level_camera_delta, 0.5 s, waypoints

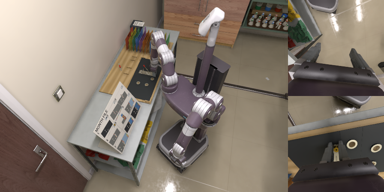R 6 1453 1281, -1 100 0, -32 0 -95, 20. L 129 1368 446, 0 100 0, 66 0 -75, 94. Base. Camera 1482, -5 81 58, 100 6 0

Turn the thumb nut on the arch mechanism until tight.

R484500503500500500500 L499501499 B500500500
